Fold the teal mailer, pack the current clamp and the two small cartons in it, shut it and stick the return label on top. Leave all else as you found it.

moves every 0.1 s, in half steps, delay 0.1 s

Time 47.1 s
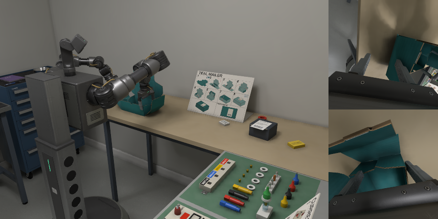C522 R463675716506598518433518428110e489585655 L407674770551581471563442449066e313608771

L570510455494488473500
L567492458502488479500
L564480462508486488500e523500501
L562480465511486496500
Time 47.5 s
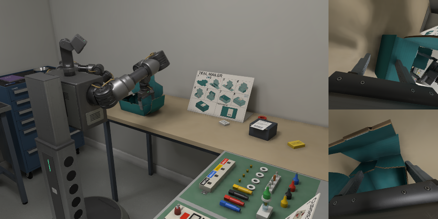C522 R463675716506598518433518428110e489585655 L421674761567570476556430455066e314614771

L556486466515488501500
L542498475520490508500
L522510487524492517500
L513514495527496523500
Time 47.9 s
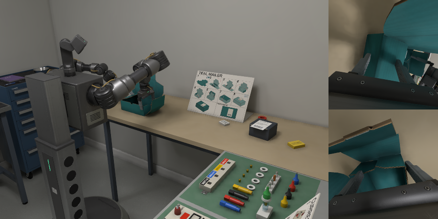C522 R463675716506598519433518428110e489585655 L430672755567574490561438451066e325609770

L510520498528498525500
L510526498528496527500
R501518496 L508530498530496526500
R501514496 L502534502532496526500
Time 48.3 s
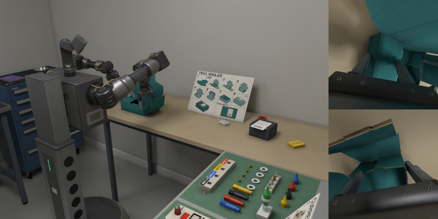C522 R463675716507598519433518428110e489585655 L431676754553585508572461442066e341602766

R501508496 L497534505530496525500
R501504496 L486530513528498527500e569476469
R501502496 L479522519524500528500e561476469
R499502496 L484514513514500520500e537486480
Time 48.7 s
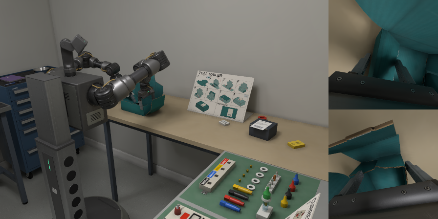C522 R464675716505598517433516427110e489584655 L430682755536589527577488437066e355597760

L493506507
hold
R500504500
hold
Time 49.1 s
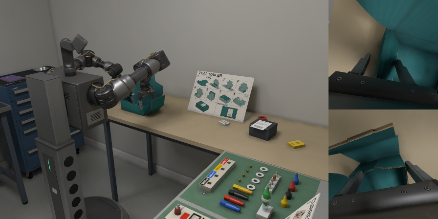C522 R463675716505599516433515427110e489584655 L428683757531590531578495437066e357597760

hold
L495504507505500505460
L491506516508500509460
L495508513505500505460
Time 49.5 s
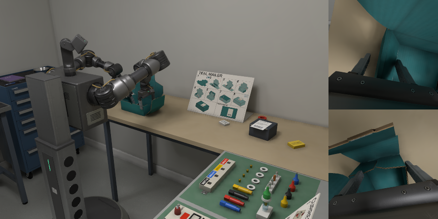C522 R463675716505599516433515427110e489584655 L428683757529590533578498437066e358597759

R502500498 L497510507502498502460
R499482496 L498508502500498502460
R499462494 L498502500500500500469
R504446489
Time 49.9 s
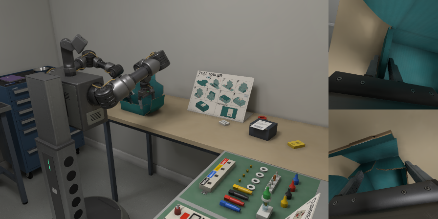C522 R463671715504599515433514427109e489582654 L427685759527590534578500438013e358597759

R509442486
R509462492
L502500500
hold
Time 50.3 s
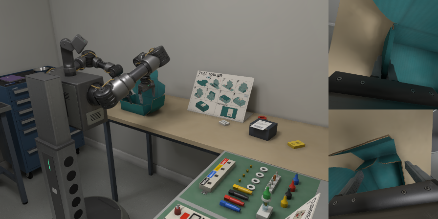C522 R465663713504599515433514427109e489577650 L427685759528590534578500438009e358597759

R500500500
L500498500500500500500
hold
R500500498
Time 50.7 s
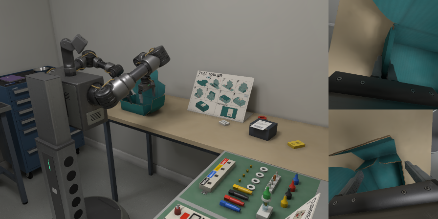C522 R465663713504599515433514427109e489577650 L427685759527590534578500438009e359597759

R497498496
R497496496
hold
hold
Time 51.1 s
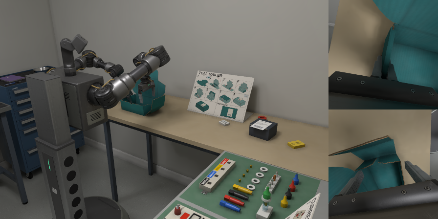C522 R465662713504599515433514427109e489577650 L427685759527590534578500437009e359597759

hold
L500510498500500500506
L498518498
L498526498
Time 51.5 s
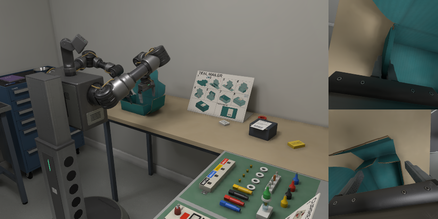C522 R464662712504599515433514427109e489577650 L427685759528590534578500438009e359598759

L498534498
L498540500
L498544500
L500546502
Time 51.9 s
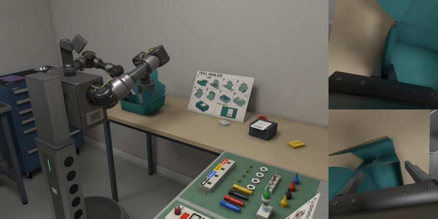C522 R464662712504599515433514427109e489577650 L427687758525591532578500438009e359599759

L501546504
L501544504507500494506
hold
L503542505
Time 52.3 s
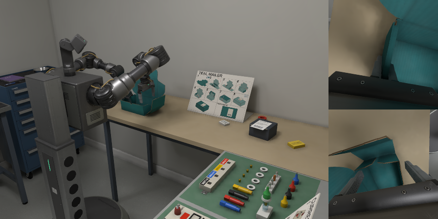C522 R464662712504599515433514427109e489577650 L427688758524592530578500438009e359600759

hold
hold
hold
hold
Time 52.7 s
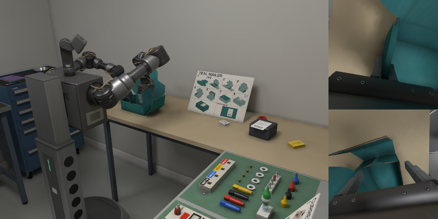C522 R464662712504599515433514427109e489577650 L427688758524592530578500438009e359600759

hold
L503542505
L503544505
hold
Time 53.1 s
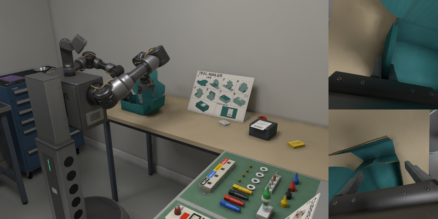C522 R464662712504599515433514427109e489577650 L427688758524592530578500438009e359600759

hold
hold
hold
hold
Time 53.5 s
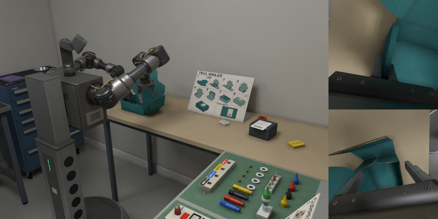C522 R464662712504599515433514427109e489577650 L427688758524592530578500438010e359600759

hold
hold
hold
R522480498504474499460 L503526505
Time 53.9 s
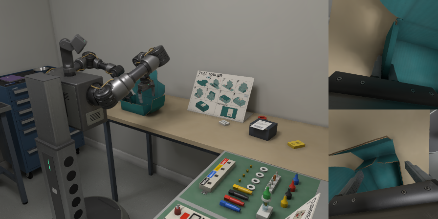C522 R464662712504599515433514427109e489577650 L427688758524593529578500438010e359600759

R541458491510446498460 L503512505
R550456484512436498462 L503510505
R549464480512434498500e534488426
R551478479514434499500e536498425
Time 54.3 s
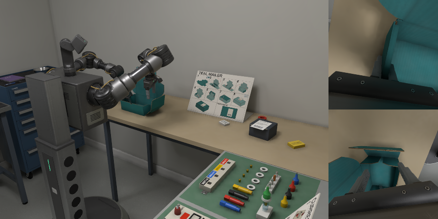C522 R475652708496597525477523406069e496573635 L427687757526591532578500437009e359599759

R553494479514434499500
R555508478514434499500
R551516479514436499500
R549524480516436499500
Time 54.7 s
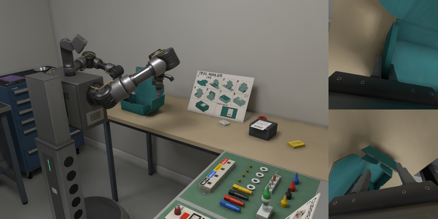C522 R485653703484594530518532407066e503578621 L427687758525592531578500437009e359599759

R543530483516436497500
R538538486515436495500e513522483
R531546492515440495500e509520494
R516554501513452495500
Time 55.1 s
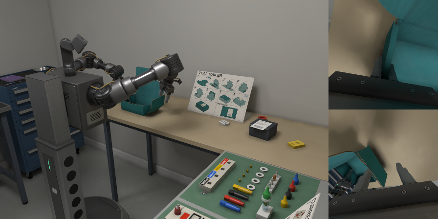C522 R493662700471591530562542433066e507583617 L427687758525592531578500437009e359599759

R500558510511464496500
R484548520515482505500
R473538528521498514500
R461536541528506519500
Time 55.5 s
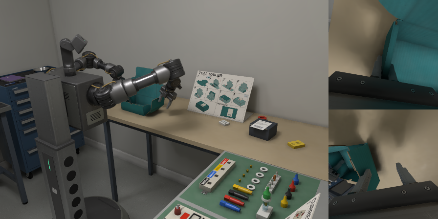C522 R490671703465586536567550446066e510592617 L427687758525592531578500437009e359599759

R447536552530510518500
R442524557528512515500
R442508557524512509500
R446492556519512502500e498516521
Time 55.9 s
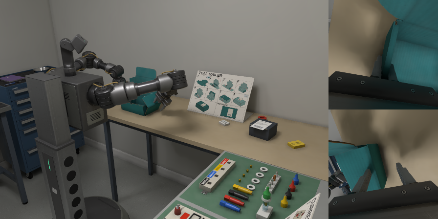C522 R478675714459572556557568454067e513604615 L427688758525592531578500438010e359599759

R449482551511514496500e492492532
R453480549508514488500
R456486546505512485500
R470498533496510478500
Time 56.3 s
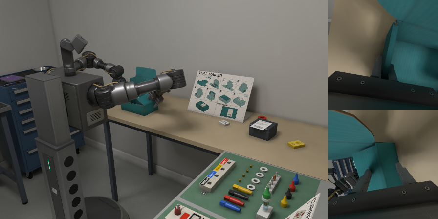C522 R468671724470570564558567453066e510602624 L426687758525592531578500438009e359599759

R484508520488506472500
R492514512483504469500
R494520509481504469500
R494526509481504469500 L505514505
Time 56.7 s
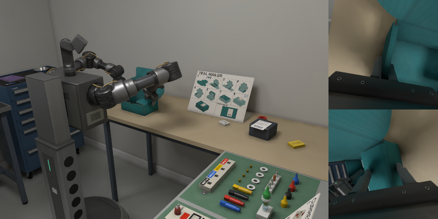C522 R466673726490581557568548445067e503593638 L427687758525592531578500438009e359599759

R493532507481502467500e445468581
R497536505483502467500e441472580
R504538499483502467500
R514534491479502470500
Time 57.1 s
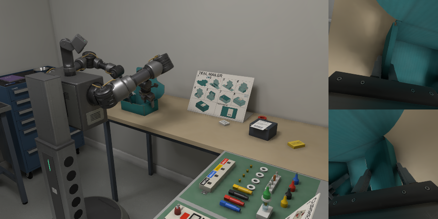C522 R466680726515588544577518439066e491587654 L427687758525592531578500438009e359599759

R523526485478502474500
R518514490487500484500
R509506496494500493500
hold
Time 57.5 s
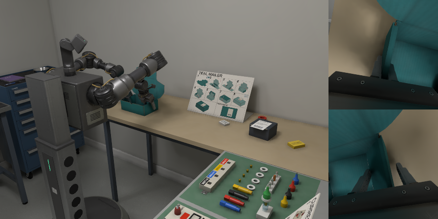C522 R468682724524590537578505437067e485586660 L427687758525592531578500438009e359599759

hold
R512506500497500495460
R520508496492500491460
R516510497495500495460
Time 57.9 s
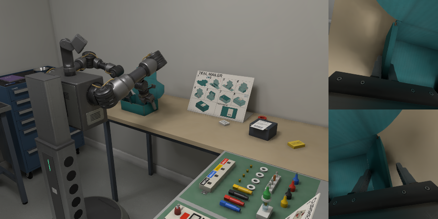C522 R470683724527590534578500437056e484586661 L427687758525592531578500437009e359599759

R508510500498500498460
R504508501500502500460
R506504499500502498465
hold
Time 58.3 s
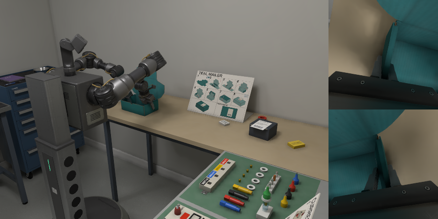C522 R470684724526590535578502437022e484586661 L427687758526592531578499437009e359599759

R506506499
hold
hold
hold
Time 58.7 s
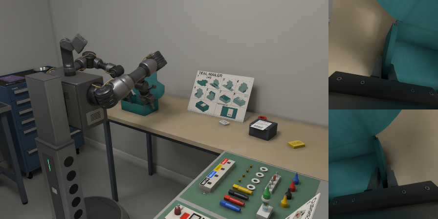C522 R471683724527590535578502437017e484586661 L427687758525592531578500437009e359599759

hold
hold
hold
hold
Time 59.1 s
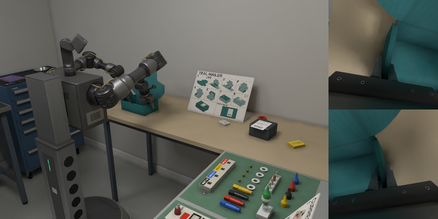C522 R471684723528590535578500437009e484586661 L427687758525592531578500437009e359599759

hold
hold
hold
R497516505500500500506
R497524505
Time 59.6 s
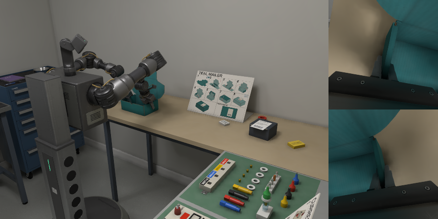C522 R471684723528590534578500437009e484586662 L427687758525592531578500437009e359599759

R497534505
R499538504500500502506
R499538504
R499540504
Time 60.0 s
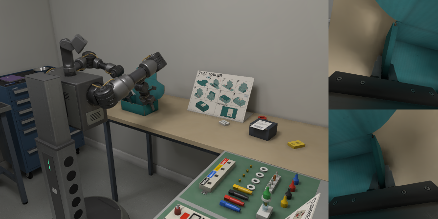C522 R471686723527590534578500437010e485589662 L427687758525592531578500438010e359600759

R499542506
R501542506
R502542508
hold
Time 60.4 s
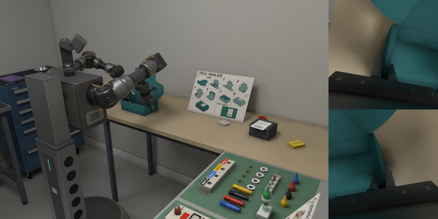C522 R471687723525592531578500437010e485589662 L427687758525592531578500438009e359600759

hold
R506516507509500494530e495502505 L506506507507500494531
R507494507 L508498511
R508484509509500492500 L508490511
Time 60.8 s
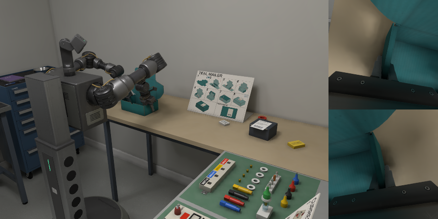C522 R471687723525592531578500437026e484588662 L427687758526591531578499438013e359599759

R505478505 L503480505
R498458498 L497444495
R493438493 L489404486e485426487
R489430488 L479388478e479398476
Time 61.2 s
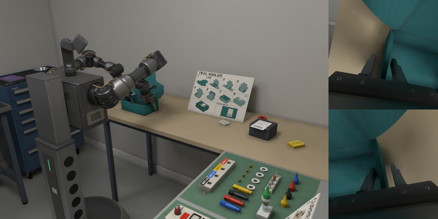C522 R471678723527590534578500437040e483581659 L427675758527590534578499438040e357590758

R487434484 L472392473e472398471
R486440482 L474400481e466412474
R486448482 L478414490e467420470
R489470488 L487448497e479446476
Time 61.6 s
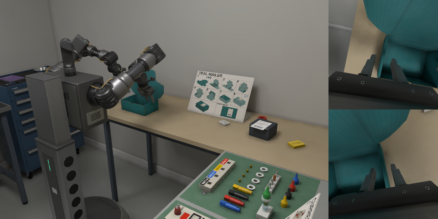C522 R468665719528590534578500438040e482571654 L421653754528590534578500438040e350570751

hold
hold
R503502504
hold
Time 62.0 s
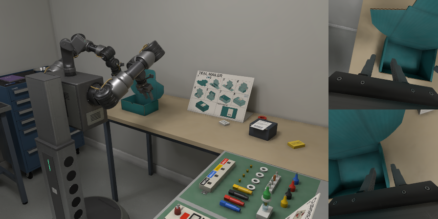C522 R468664719528590534578500437040e481571654 L421651753527590534578500438040e349568750

hold
L497498496
L497498496
L498498498
